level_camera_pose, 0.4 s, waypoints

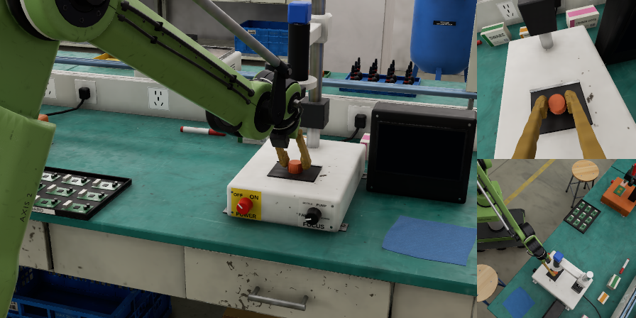R 120 534 1318, 22 76 61, 94 0 -33, 30. Camera 1438, 0 37 93, 100 0 0
R530634579522576561594500467030

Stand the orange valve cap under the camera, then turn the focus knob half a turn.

R530634579522576561594500467046
